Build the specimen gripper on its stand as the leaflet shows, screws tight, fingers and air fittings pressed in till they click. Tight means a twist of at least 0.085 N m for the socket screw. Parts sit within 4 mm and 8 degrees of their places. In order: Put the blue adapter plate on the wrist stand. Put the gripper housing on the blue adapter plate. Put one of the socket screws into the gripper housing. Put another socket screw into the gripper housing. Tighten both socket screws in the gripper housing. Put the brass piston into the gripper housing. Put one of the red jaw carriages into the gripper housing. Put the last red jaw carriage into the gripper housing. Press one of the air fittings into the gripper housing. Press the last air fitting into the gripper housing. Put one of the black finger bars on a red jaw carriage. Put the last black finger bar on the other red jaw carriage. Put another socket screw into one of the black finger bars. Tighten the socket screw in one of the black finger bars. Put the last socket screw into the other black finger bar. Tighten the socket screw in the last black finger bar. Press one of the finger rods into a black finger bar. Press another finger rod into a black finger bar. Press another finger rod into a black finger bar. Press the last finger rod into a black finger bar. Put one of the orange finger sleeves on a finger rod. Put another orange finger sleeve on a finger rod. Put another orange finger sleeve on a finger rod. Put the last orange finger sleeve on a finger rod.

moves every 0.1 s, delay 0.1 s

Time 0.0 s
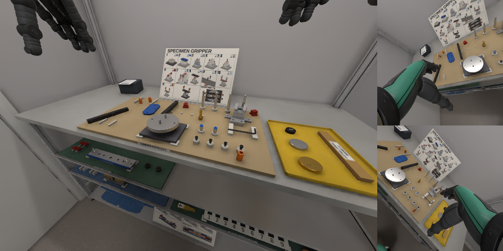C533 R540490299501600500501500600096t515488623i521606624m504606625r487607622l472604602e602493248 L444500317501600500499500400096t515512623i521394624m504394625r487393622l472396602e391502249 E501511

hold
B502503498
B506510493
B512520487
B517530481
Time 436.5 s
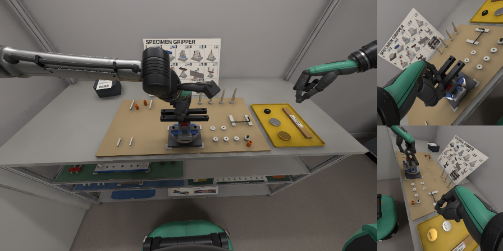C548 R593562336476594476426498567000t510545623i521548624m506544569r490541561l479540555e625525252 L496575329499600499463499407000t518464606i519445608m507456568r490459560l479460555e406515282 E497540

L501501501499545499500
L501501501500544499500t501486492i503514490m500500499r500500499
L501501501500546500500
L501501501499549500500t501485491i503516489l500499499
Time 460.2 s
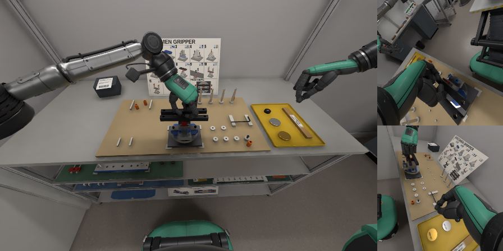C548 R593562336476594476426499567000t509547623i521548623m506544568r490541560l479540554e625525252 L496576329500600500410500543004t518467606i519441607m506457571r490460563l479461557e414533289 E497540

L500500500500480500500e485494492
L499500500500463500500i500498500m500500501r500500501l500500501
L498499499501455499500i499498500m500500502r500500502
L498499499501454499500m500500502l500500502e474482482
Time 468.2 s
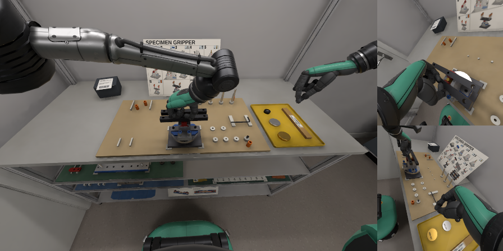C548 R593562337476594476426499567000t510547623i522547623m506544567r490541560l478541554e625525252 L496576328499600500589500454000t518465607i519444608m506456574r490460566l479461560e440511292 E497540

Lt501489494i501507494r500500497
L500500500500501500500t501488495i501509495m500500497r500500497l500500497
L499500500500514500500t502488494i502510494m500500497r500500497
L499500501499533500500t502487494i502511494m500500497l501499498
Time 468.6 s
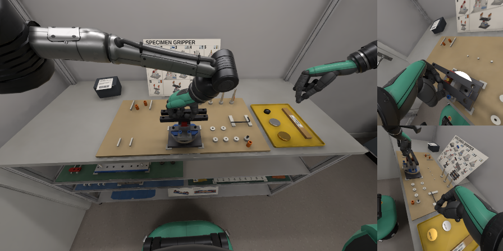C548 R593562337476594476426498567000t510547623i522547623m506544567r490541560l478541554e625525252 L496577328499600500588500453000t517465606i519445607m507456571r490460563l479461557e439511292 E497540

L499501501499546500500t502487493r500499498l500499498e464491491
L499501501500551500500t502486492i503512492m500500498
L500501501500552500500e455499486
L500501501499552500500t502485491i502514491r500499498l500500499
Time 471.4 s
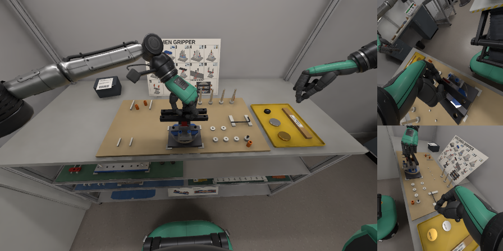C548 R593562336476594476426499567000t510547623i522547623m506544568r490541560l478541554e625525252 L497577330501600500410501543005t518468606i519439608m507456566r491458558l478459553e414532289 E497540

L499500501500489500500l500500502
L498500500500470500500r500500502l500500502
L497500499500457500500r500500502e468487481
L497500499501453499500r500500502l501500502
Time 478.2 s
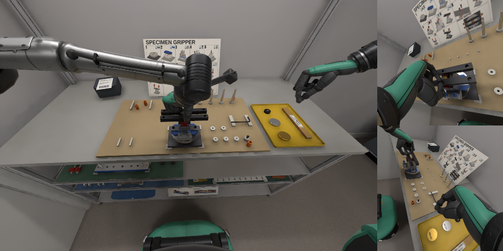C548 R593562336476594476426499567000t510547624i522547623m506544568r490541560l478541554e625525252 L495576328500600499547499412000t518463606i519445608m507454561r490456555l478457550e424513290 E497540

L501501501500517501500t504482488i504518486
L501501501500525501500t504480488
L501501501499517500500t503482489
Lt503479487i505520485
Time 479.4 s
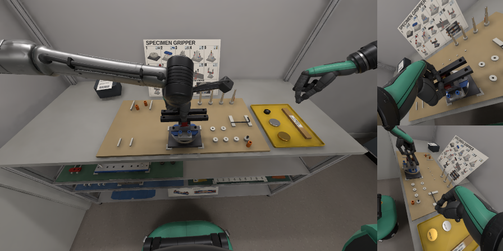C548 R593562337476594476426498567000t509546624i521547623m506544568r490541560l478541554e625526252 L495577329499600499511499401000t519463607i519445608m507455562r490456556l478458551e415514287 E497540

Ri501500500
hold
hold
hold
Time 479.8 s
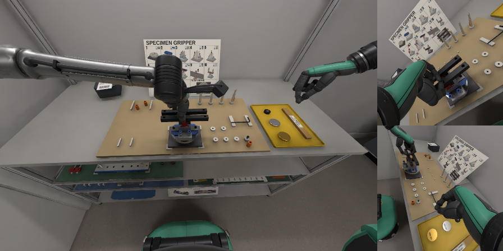C548 R593562337476594476426499567000t509546624i522547623m506544568r490541560l478541554e625526252 L495577329499600500496500400000t519463607i519445608m507455562r490456556l478458551e412515286 E497540

L502501500499514500500e491499495
L502501501499526500500
L502501500500520500500
L502501499500508500500
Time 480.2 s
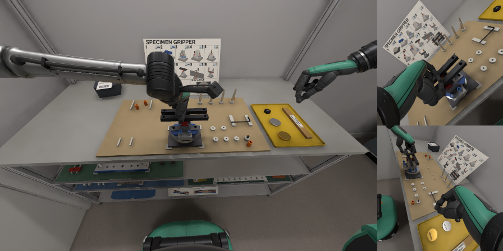C548 R593562336476594476426499567000t510546624i522547623m506544568r490541560l478541554e625525252 L495576329499600499477499403000t520463607i519445608m507455562r490456556l478458551e408514283 E497540

Ri499500500 L502501499
hold
hold
L503501499500506500500
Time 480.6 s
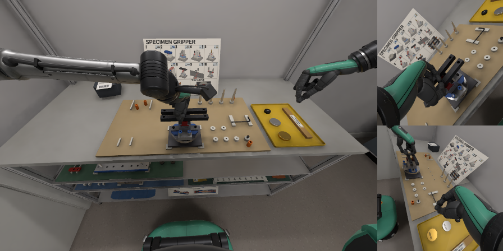C548 R593562336476594476426499567000t509546624i521548623m506544568r490541560l478541554e625525252 L495576329499600500471500404000t520463607i519445608m507455562r490456556l478458551e407515282 E497540

L505501500500511500500
L505501499500508500500
L504501499
Lt501478484i506522480
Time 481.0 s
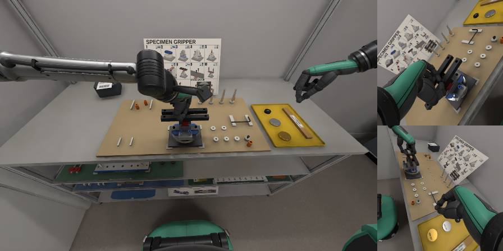C548 R593561336477594476426499567000t509546624i521548623m506544568r490541560l478541554e625525252 L496576329499600500461500408000t520463607i519445608m507455562r490456556l478458551e406516282 E497540

hold
hold
L505501499499506500500
L507501499499511501500
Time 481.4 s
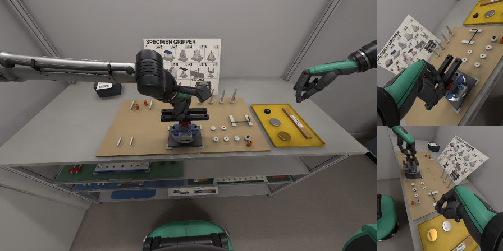C548 R593561336477594476426499567000t509546624i521548623m506544568r490541560l478541554e625525252 L496576330499600500460500408000t520463607i519445608m507455562r490456556l478458551e405516282 E497540

L507501499500508500500
Ri501500500 L506501499500503500500
hold
hold
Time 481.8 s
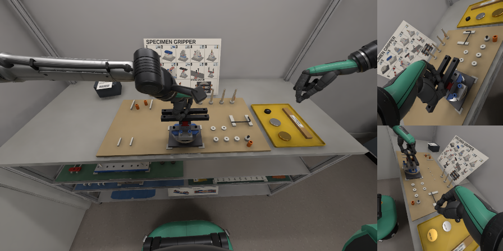C548 R593561336477594476426499567000t509546624i522548623m506544568r490541560l478541554e625525252 L496576330499600500452500412000t519463607i519445608m507455562r490456556l478458551e405517281 E497540

L503501498
L501501498t500482489i504518486
L501501497t500494497i502507496
Ri499500500 L500501497t500501500i500499500
Lt500502500
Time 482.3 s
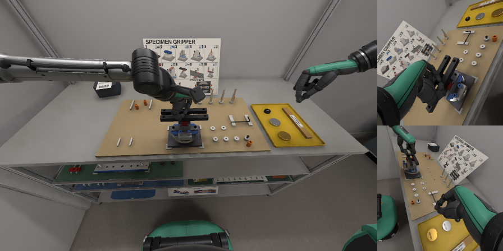C548 R593562336476594476426499567000t510546624i522547623m506544568r490541560l478541554e625525251 L495576329499600500452500412000t519463607i519445608m507455562r490456556l478458551e403517281 E497540

Lt500503500i499498500
Lt500503500i499497500
L500501499t500504500i499496500
Lt501502500
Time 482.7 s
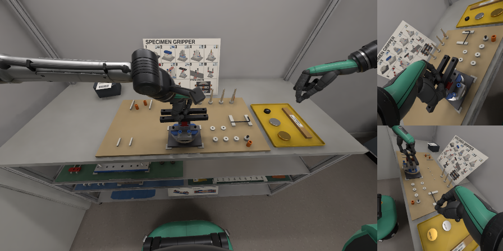C548 R593562336476594476426499567000t509546624i521548623m506544568r490541560l478541554e625525252 L495576329499600500452500412003t519466607i518442608m507455562r490456556l478458551e403517281 E497540

Lt500501500i500497500m500501503r500501502l500501501
L500499500500497500500t500499500
L500500499500481500500i500498500l500501501e510492505
L500500498500462499500m500500502r500501502l500500501
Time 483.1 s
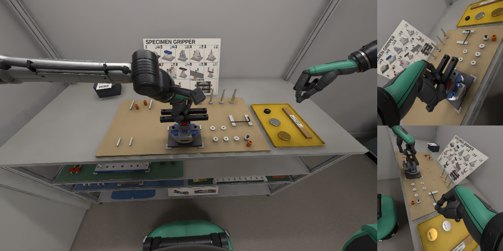C548 R593562336476594476426499567000t509546624i521548623m506544568r490541560l478541554e625525252 L495576329499600500453499412006t519468606i518439608m507456565r490457557l478459551e403517281 E497540

L501500498500453500500m500500502l501500501e534488517
L501500499501452500500t499500500i500501500m500500504r500502503l501501504
L501499499501452501500m500500505r500502503
L501498499500455501500m499500506r500502503e541496514
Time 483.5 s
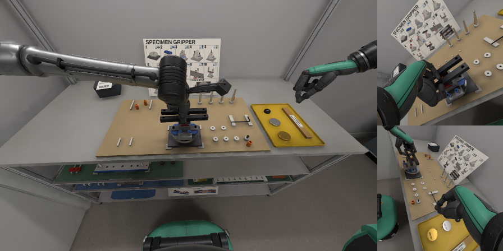C548 R593562336476594476426499567000t509546624i521548623m506544568r490541560l478541554e625525252 L495577328500600499513499401005t519467606i518438608m507456567r490459560l479460553e416513287 E497540

L500499499500471501500r500501503l500500502
Ri501500500 L500499499
Lt499500500m500500501r500500502l500500502
Lm500500501
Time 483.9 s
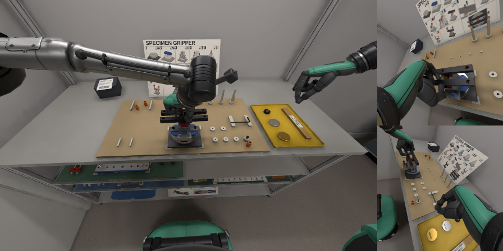C548 R593562337476594476426498567000t510546624i522548623m506544568r490541560l478541554e624526252 L496577328500600499554499416005t518467606i518439608m506456573r490461564l478460557e427513291 E497540

Lr500499502l500500502
hold
Ri499500500
L500499500l501501501
hold
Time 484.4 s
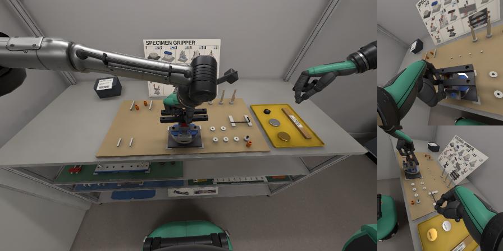C548 R593562337476594476426498567000t510546624i522548623m506544568r490541560l478541554e625526252 L496577328500600499554499416005t517467606i518439608m506457574r490460566l478461559e427513291 E497540

L500499500500499500500
hold
hold
L500500501t500495500i500505500
L499500502
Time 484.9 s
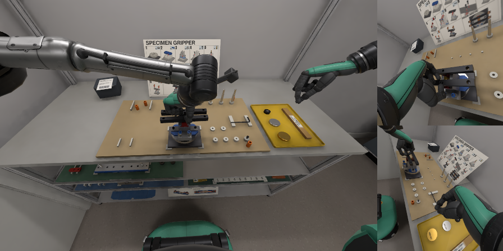C548 R593562337476594476426498567000t510546624i521548623m506544568r490541560l478541554e625525252 L496577328500600499554499416005t517467607i518439608m506457574r490460566l479461560e427513291 E497540

L499500501500500499500i501506500
Lt500503500i501506500
Lt501499498i501504497r500500499l500500499
Lm500500499r500500498l500499498
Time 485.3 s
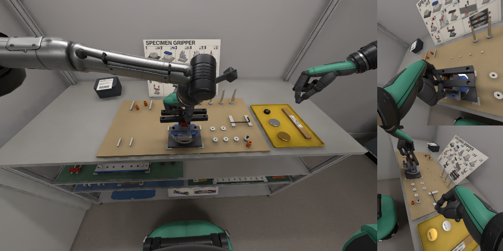C548 R593562337476594476426498567000t510546624i521548623m506544568r490541560l478541554e625526252 L496577328501600499554499416000t517466607i519445609m506457574r490460566l479461560e427513291 E497540

Lt500494498i500503498m500500498
Lt500495498
Lr500500499l500500499
Lt501495498m500500499
Li501504498r500499499
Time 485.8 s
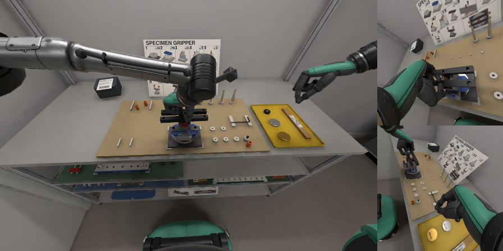C548 R593562337476594476426498567000t510546624i521548623m506544568r490541560l478541554e625526252 L496577328501600499554499416000t517465606i519445608m506457572r490460564l479460557e427513291 E497540

Lt501494497i501505497m500500499r500499499l500500499
hold
Lt501492496i501506497m500500498r500500499
hold
Lt501491495i501507496l500500499
hold
Lt502490495i502509496m500500499r500500499
hold
Rt501500500 Lt502488494i502510495
hold
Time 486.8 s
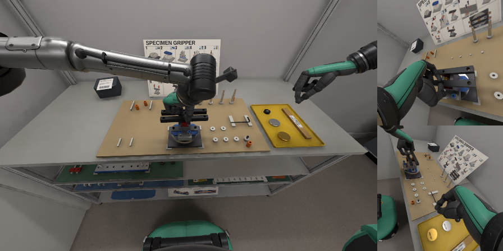C548 R593562337476594476426498567000t510546624i521548623m506544568r490541560l478541554e625526252 L495577328501600499554499416000t518465606i520445608m506456569r490459561l478460556e427513291 E497540

Lt501487493i501511493m500500499r499499499l500499499
Ri501500500
Lt502486492i502512492r500499499
hold
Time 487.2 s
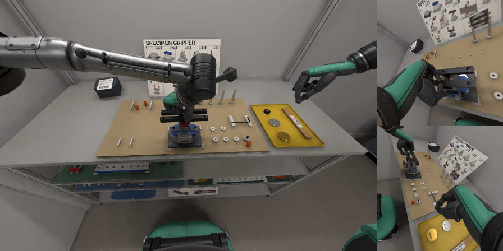C548 R593562337476594476426498567000t509546624i522548623m506544568r490541560l478541554e625526252 L496577328501600499554499416000t517464606i519445608m506456568r490458560l478459555e427513291 E497540

Lt503485491i503513492m500500499r500500499l501500499
Rt502500500i499500500
Lt503484490i503514491r500500499
hold
Lt503482489i503515490m500499499
hold
Li503516489r500500499l500500499
Lt503481488
Li503517488m500500499
Lt503480487r499499499
Lt503479486i504518487
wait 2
Lt504478485i505519486m500500499r500500499l500499499
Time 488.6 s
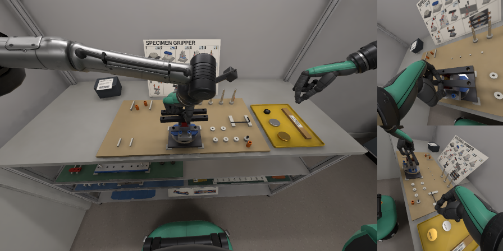C548 R593562337476594476426498567000t510546623i521548623m506544568r490541560l478541554e625526252 L496577328501600499554499416000t517464606i519445608m506455564r490458558l478459552e427513291 E497540

hold
Lt504477484i505520485
hold
Lt504476483i505521484m500500499r500499499
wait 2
L500501500500510500500
L500501501500518500500
L500501500500514500500
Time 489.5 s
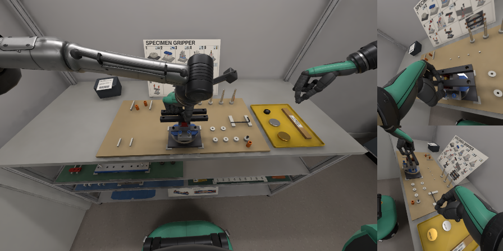C548 R593562337476594476426498567000t510546623i521548623m506544568r490541560l478541554e625526252 L495577328500600499546499411000t518464607i519445608m506456563r490457557l478458552e425513291 E497540

Lt503476482i505522483r500500499l500500499
hold
hold
hold
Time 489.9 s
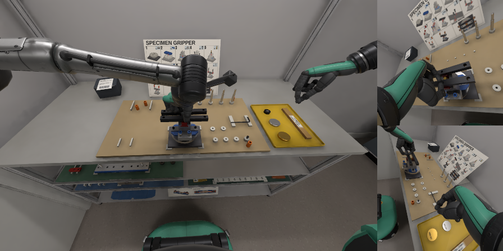C548 R593562337476594476426498567000t510546623i521548623m506544568r490541560l478541554e625526252 L495576328500600500539499408000t519464607i519445609m506456563r490457556l478458551e422513290 E497540

L501502500500510500500
L501502501500518500500
L500502500500514500500
hold
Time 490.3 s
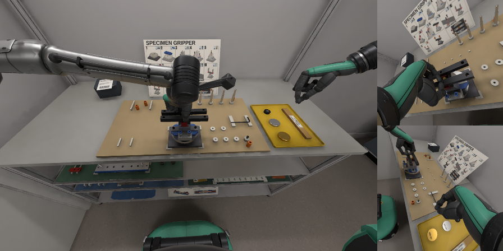C548 R593562337476594476426498567000t510546623i521548623m506544568r490541560l478541554e625526252 L495576329500600500524500403000t520464607i519445609m506456563r490457556l478458551e419513289 E497540

hold
L501502500499510500500
L501502501499518500500e487500494
L501502500500514500500
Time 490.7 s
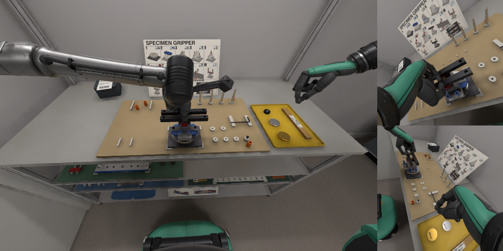C548 R593562337476594476426498567000t510546623i521548623m506544568r490541560l478541554e625526252 L495576329500600500513500401000t520464606i519445608m506456563r490457556l478458551e416514288 E497540

hold
hold
L502502500499510500500
L502502500499518500500
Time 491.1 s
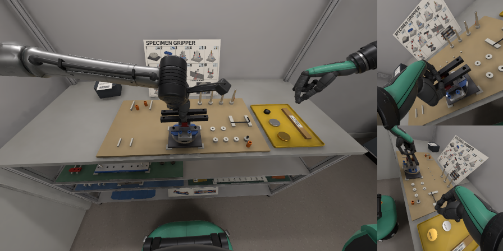C548 R593562337476594476426498567000t510546623i521548623m506544568r490541560l478541554e625526252 L495576329500600500503500400000t520463606i519445608m506456563r490457556l478458551e414514286 E497540

L501502500500514500500
hold
hold
L503502500499506500500
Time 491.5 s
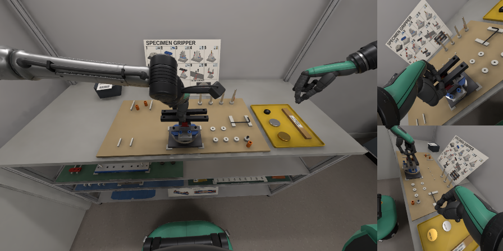C548 R593562337476594476426499567000t510546623i521548623m506544568r490541560l478541554e625526252 L495576329500600500488500401000t521463606i519445609m506456563r490457556l478458551e410515285 E497540

L504502500499511500500
L504502500500509500500
hold
hold
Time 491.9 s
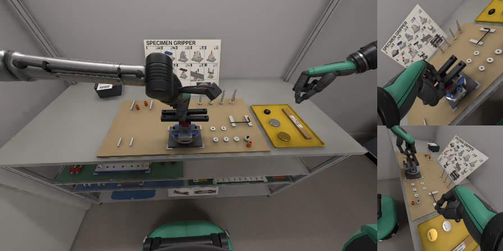C548 R593562337477594476426499567000t510546623i521548623m506544568r490541560l478541554e625526252 L496576329500600500478500403000t521463606i519445609m506456563r490457556l478458551e409516284 E497540

L504502500499506500500
L505502500499511500500t499477483i505522482
L506502500500509500500
hold
